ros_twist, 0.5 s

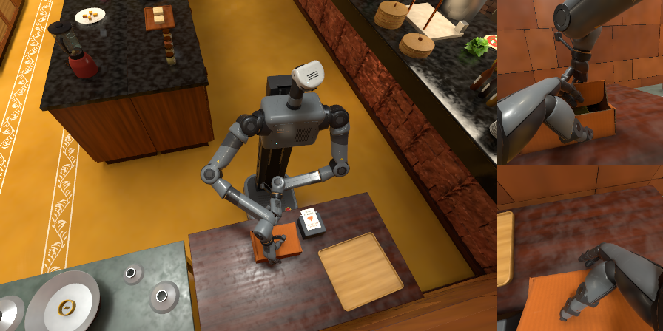R 594 -119 95, -20 60 -77, 80 -35 -48, 96, tips 19 -11 123, 29 102 125, 6 102 125, -13 40 67. L 440 -164 91, 49 -52 -71, -87 -19 -46, 55, tips 17 -11 124, 27 -83 125, 6 -83 125, -13 -40 67. Base. Camera 882 -341 1419, -52 9 -85, 13 99 2

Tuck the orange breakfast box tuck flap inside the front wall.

right_twist: {linear: {x: -0.014, y: 0.000, z: -0.014}, angular: {x: 0.03, y: -0.44, z: 0.00}}
right_gripper: {position: 0.093}
right_thumb: {thumb_x: -0.004, thumb_y: 0.003, thumb_z: 0.000}
right_index: {index_x: 0.000, index_y: 0.000, index_z: 0.000}
right_middle: {middle_x: 0.000, middle_y: 0.000, middle_z: 0.000}
right_ring: {ring_x: 0.000, ring_y: 0.000, ring_z: 0.000}
left_twist: {linear: {x: -0.073, y: 0.015, z: -0.011}, angular: {x: 0.00, y: 0.00, z: 0.00}}
left_gripper: {position: 0.057}
left_thumb: {thumb_x: 0.000, thumb_y: 0.000, thumb_z: 0.000}
left_index: {index_x: 0.000, index_y: 0.000, index_z: 0.000}
left_middle: {middle_x: 0.000, middle_y: -0.002, middle_z: 0.000}
left_ring: {ring_x: 0.000, ring_y: 0.000, ring_z: 0.000}
cmd_vel: {linear: {x: 0.000, y: 0.000}, angular: {z: 0.000}}
